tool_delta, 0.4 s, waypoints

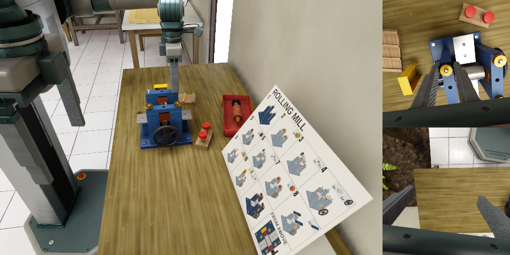R -219 285 316, 0 100 0, 2 0 100, 128. L -61 443 803, 0 100 0, 12 0 -99, 31. Base. Camera 1424, 0 62 79, 100 0 0

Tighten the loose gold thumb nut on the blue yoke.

R500500500500500500500 L499500500500501380500 B500500500
